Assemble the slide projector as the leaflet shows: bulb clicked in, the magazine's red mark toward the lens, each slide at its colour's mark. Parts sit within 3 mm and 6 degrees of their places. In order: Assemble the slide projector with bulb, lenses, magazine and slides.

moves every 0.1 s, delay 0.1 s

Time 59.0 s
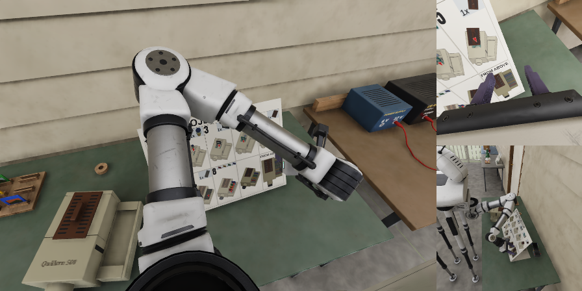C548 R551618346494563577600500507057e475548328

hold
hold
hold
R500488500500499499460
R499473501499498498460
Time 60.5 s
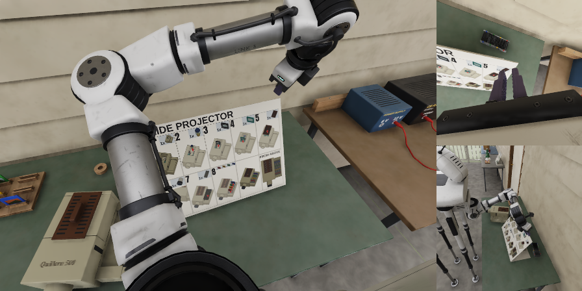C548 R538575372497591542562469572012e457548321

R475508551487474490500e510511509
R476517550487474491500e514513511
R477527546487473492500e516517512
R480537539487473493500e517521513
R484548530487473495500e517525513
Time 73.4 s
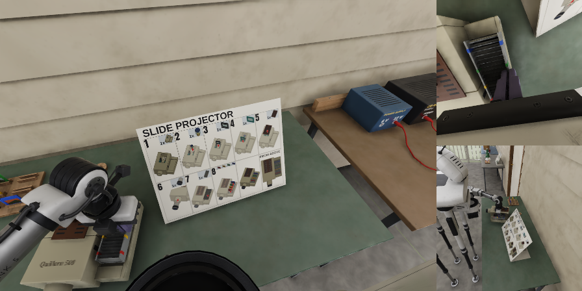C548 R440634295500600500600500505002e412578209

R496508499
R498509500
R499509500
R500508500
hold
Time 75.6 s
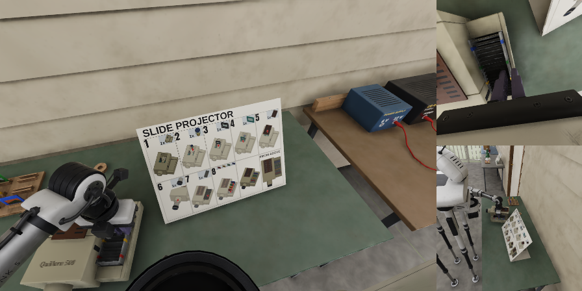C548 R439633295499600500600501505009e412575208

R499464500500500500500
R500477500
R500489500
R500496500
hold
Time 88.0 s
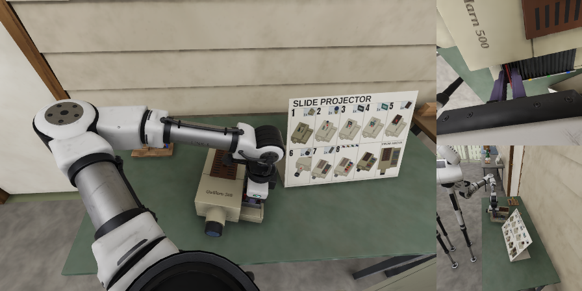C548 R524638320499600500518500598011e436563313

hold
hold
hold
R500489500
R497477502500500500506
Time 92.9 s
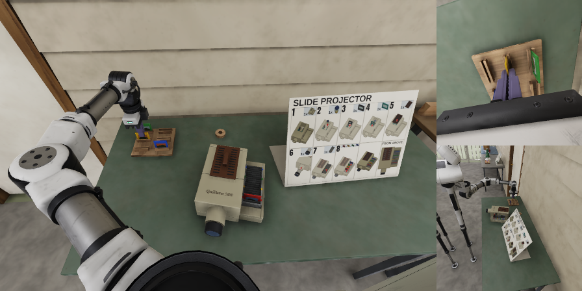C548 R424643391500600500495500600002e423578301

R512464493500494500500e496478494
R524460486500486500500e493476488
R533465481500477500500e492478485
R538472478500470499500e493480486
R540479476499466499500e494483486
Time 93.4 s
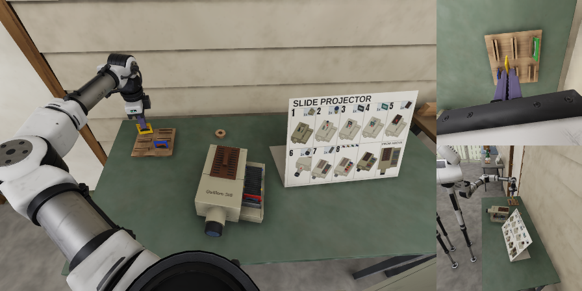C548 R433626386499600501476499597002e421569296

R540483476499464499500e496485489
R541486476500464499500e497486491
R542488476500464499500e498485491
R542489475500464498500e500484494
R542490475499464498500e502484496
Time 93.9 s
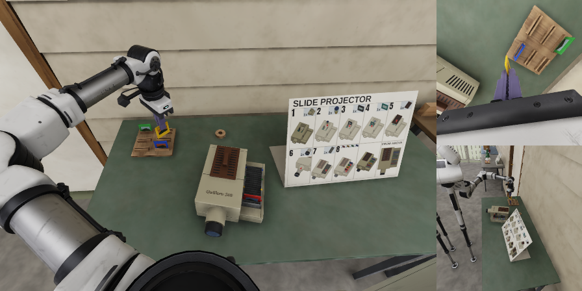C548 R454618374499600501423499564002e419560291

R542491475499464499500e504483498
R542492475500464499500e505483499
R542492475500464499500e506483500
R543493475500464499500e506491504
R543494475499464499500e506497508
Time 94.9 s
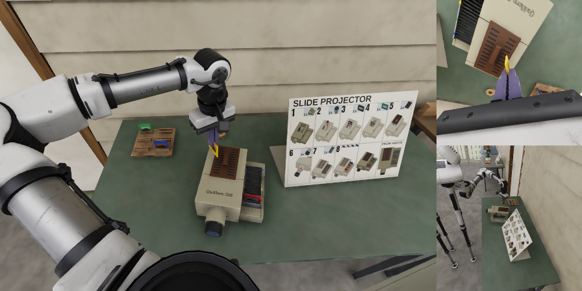C548 R500610346499600500422500437002e426550297

R543502475499464499500e517499521
R543505474500465499500e520501523
R542512473500469499500
R539520475500475499500
R525530482499484499500
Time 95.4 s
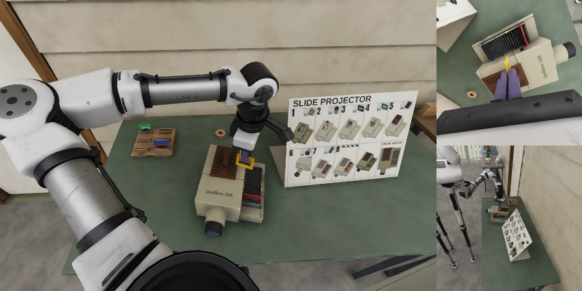C548 R522614333500600500472500404002e437549308

R510536491499492499500
R500532497
R498522499
R498510500e500501500
R499503500
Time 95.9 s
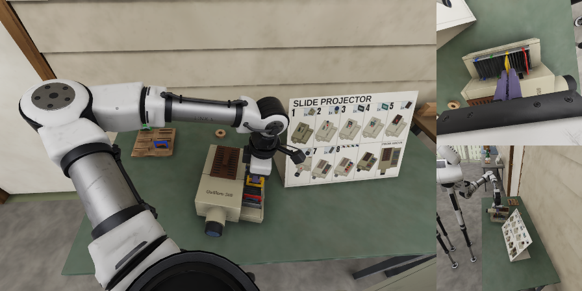C548 R526628329501600499483500402002e439554312

hold
hold
R500504500
R500509499
R499512499
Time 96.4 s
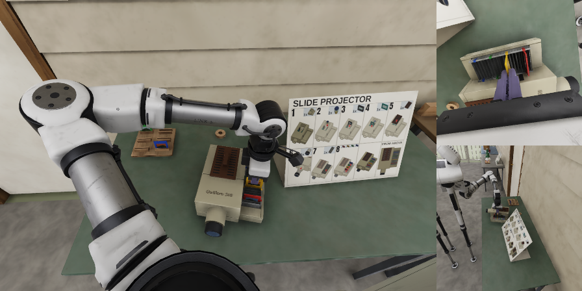C548 R526630329501600500482500402002e439554312

R499512500
R500512500
R501511500
R500510500
R500508500
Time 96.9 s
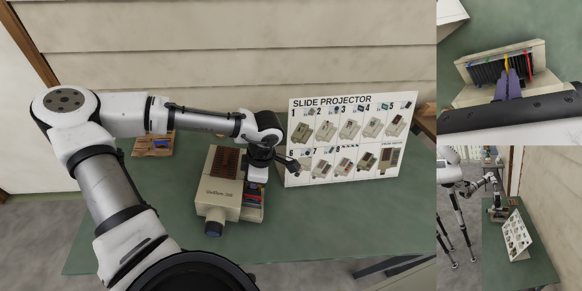C548 R526636329501600500482500402002e439557313

hold
hold
hold
R500500500500500500510
R500500500500500500509
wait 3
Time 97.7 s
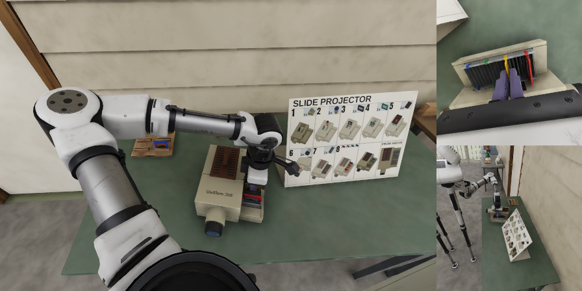C548 R526637329500600500482500402012e439558314

hold
hold
hold
hold
R499488500
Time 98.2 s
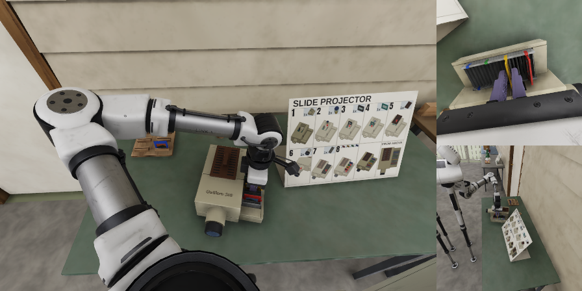C548 R526637329501600500482500402011e439558314

R497476502500500500506
R485468511e489483484
R471467522500499500500
R458474531500498500500
R451484536500497501500
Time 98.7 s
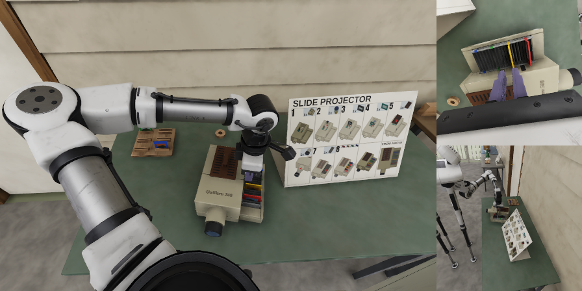C548 R520625334501600500483500401017e434553307

R448493539500497501500
R447497539500496501500e483505481
R447500539501496501500e486505484
R447500539501496501500e489505487
R447501539500497500500e492507492
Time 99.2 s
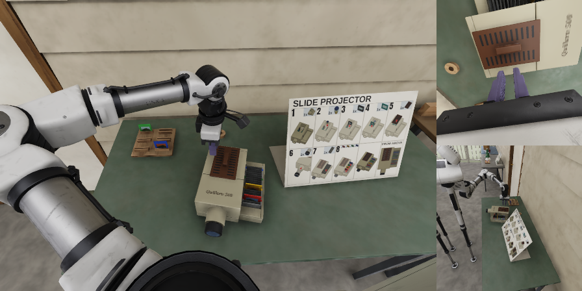C548 R490621355500600500489500401017e423556295

R446501539500497501500e495507496
R447501539501496501500e498507500
R448501539501496501500e501507504
R447500539500496501500e504508509
R447501539500496501500e506510512
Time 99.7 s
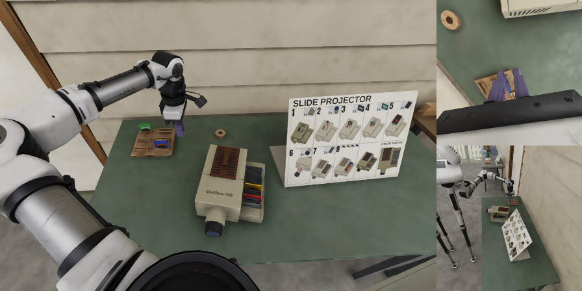C548 R462621375501600500496500400017e422560295

R447502539501496501500e509510516
R448504539501497501500e513510520
R449509539500497501500e519512525
R451516537500497501500
R459524531
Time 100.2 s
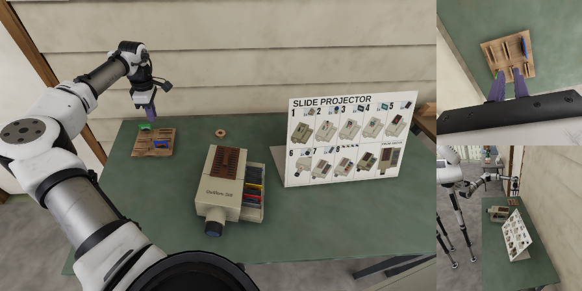C548 R434623395501600499503499400017e430566307

R469530523501498502500
R483528514
R494521507
R500511503
R501504501
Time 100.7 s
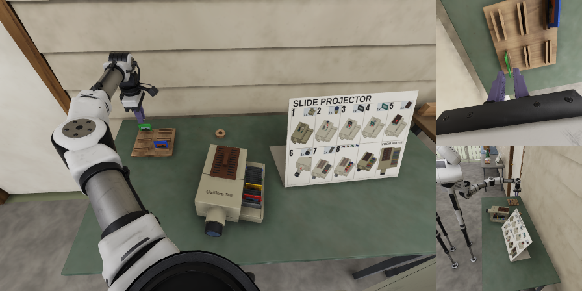C548 R423635404500600500505500400017e436575314

hold
hold
hold
hold
R500509501
R501518501500501499500
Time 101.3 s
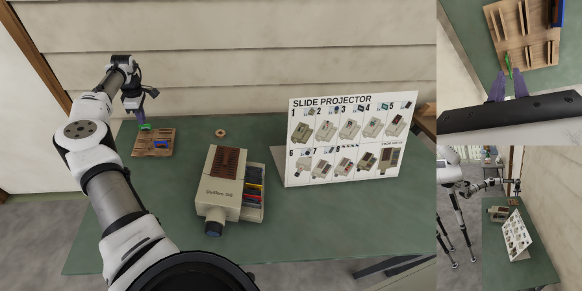C548 R423636404499600500505500400017e436576314

R501520501
R501514500500500500500
R500507500
hold
R500501500
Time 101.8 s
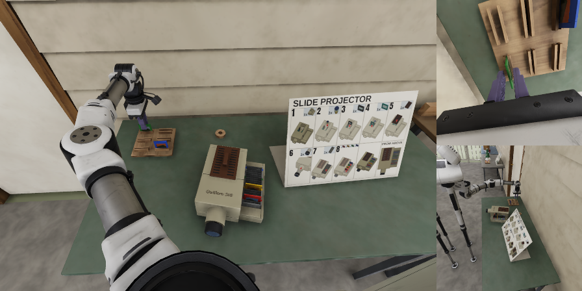C548 R423643404500600500504500400017e437579315

R500500500500500500483
R500500500
hold
hold
hold
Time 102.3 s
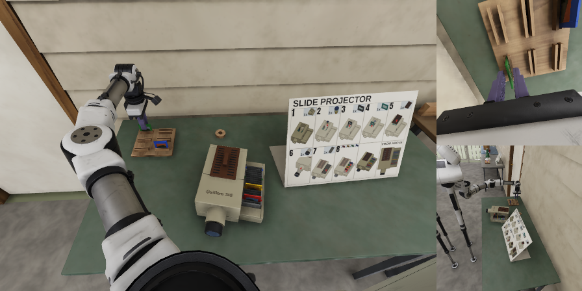C548 R423643404500600500504500400013e437579315

hold
hold
hold
R500488500e500491499
R502475498e497482498
R513462492
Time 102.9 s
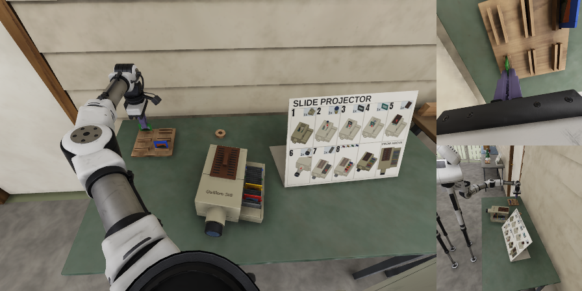C548 R423642404500600500504500400002e437578315

R526459484500501500500
R538462477500502499500
R545470472500503499500e481476476
R550476470499503499500e486478479
R552481468499503499500e490481483
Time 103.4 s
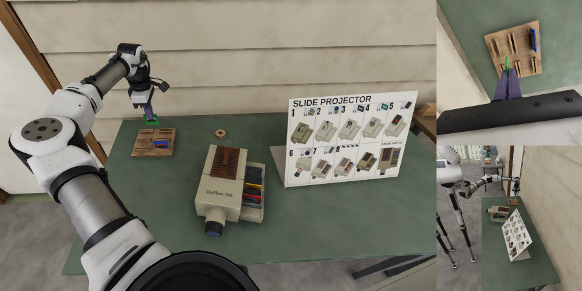C548 R440622394499600501501501400002e427563303

R553484468499504499500
R553486468499504499500
R553488468500503499500e498486492
R554489467500503499500
R554490467499504499500
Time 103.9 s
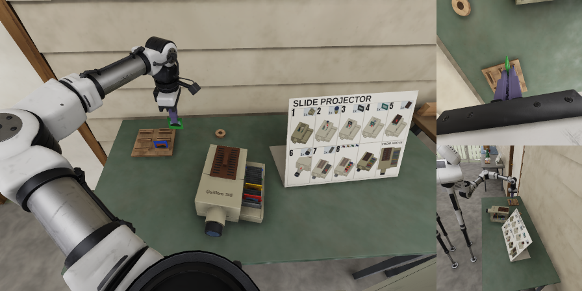C548 R468614377499600501495501400002e425555297

R554491467499504499500
R554493467500503499500e508489505
R554494467500503499500e512487508
R555495467499504499500e514489511
R555497467499504499500e517491515
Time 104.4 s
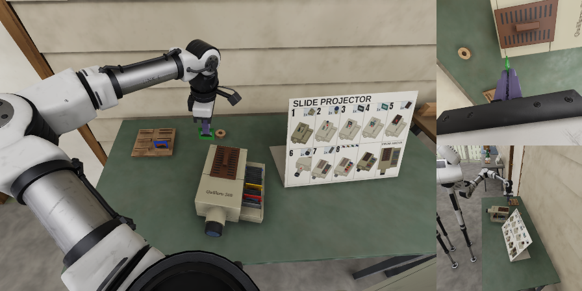C548 R496610359500600501489501401002e429549300

R554499467500503500500
R553503466500503500500
R550512467500503499500
R544520471499502499500e524501521
R528531480e517506517
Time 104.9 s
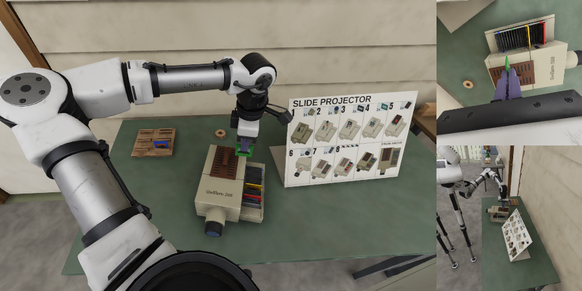C548 R523614342499600501483500401002e441547311

R512536489500501500500
R501532496
R497522500
R498511500
hold
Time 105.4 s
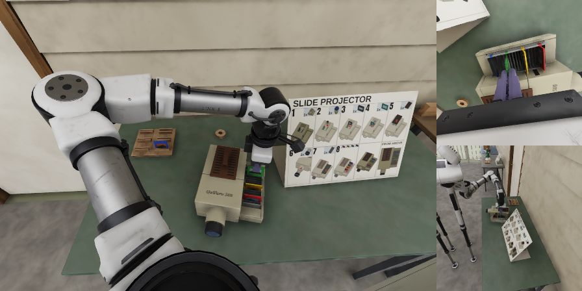C548 R528628338499600500482500402002e443552314

hold
hold
R500504501
R500509501
R500512500
R500512500
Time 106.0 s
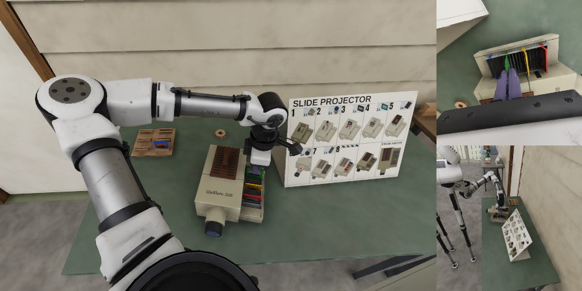C548 R528631338499600500482500402002e443554315

R501512500
R501512499e504503503
R500510500
R500507500
R500504500
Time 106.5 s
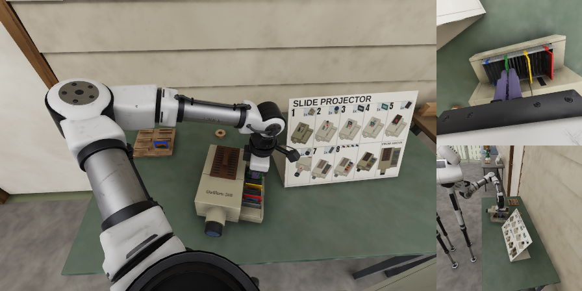C548 R528637338499600500482500402002e443556316

hold
hold
R500500500500500500510
R500500500500500500509
hold
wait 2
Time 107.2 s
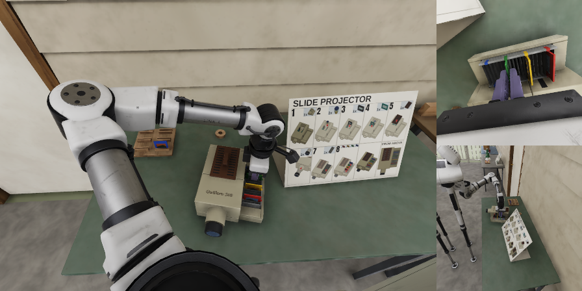C548 R528637338499600500482500402011e444556317

hold
hold
hold
R499489500
R497477502500500500506
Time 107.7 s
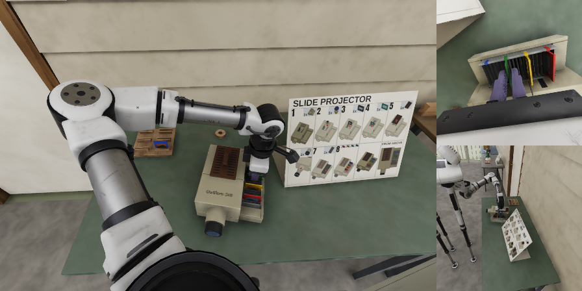C548 R528636338499600500482500402011e443556316

R485469508500499501500
R472467515500498500500
R458474521500497500500e474489473
R449484525499496500500e473495472
R445492528499495500500e474501473
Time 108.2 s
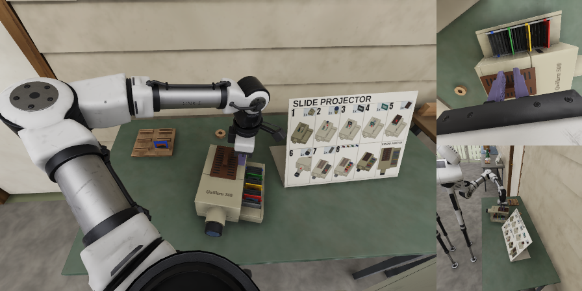C548 R512622346499600500486500401017e433550305

R444496529500495500500
R444498528500496501500
R444500528500496501500
R444501528500495500500e487505485
R444501528501495500500
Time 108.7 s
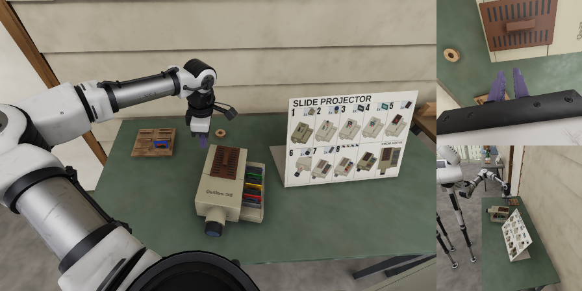C548 R482621361500600499495499400017e423554294

R444502528501495501500
R444505528500496501500
R445510528500496501500e497511500
R449516526500496500500e499512503
R458524521501496500500
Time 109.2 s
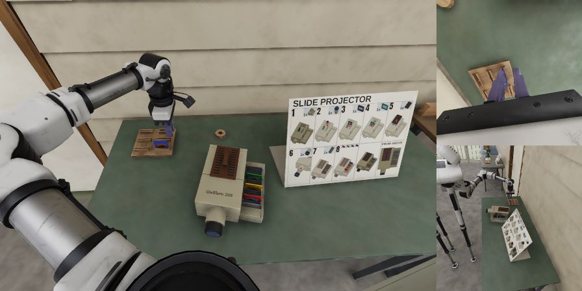C548 R453624375500600499503499400017e420559292

R470529516
R483526509500499501500
R494519504
R499510501
hold
